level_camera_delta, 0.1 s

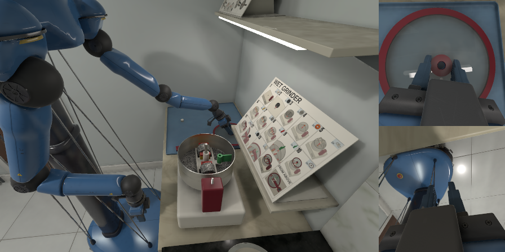R -237 774 386, 0 100 0, 8 0 -100, 26. L 251 724 912, 57 82 -10, -17 0 -99, 40. Base. Camera 758, -2 59 80, 100 4 0

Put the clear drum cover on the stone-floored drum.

R500500500 L497488500500500500490 B500500500
